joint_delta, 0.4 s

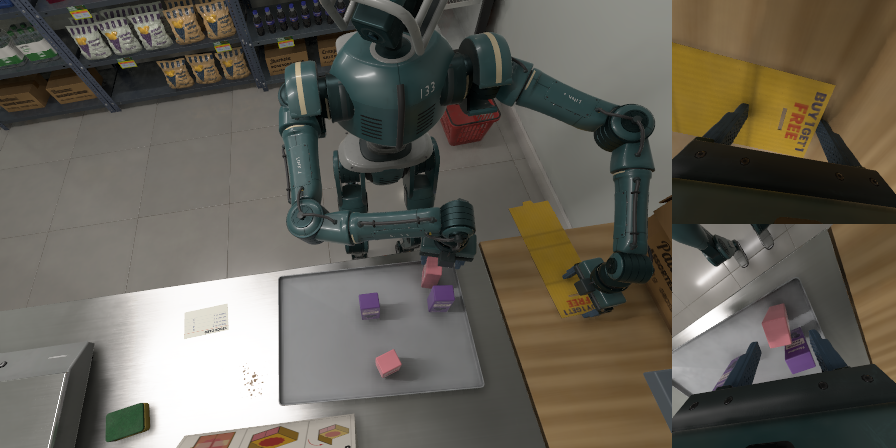R joints 80 4 -75 86 79 -102 -84, 431 55 158, 0 1 -100, 29 96 1, 68. L joints 83 54 -104 70 93 -71 -69, 516 414 13, -2 0 -100, 100 9 -2, 94. Torso joints 487. Base. Camera 726 -144 977, -47 -4 -88, 10 99 -10

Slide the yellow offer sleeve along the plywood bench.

R500499500498500500499500 L496525498541478535522499 B500500500
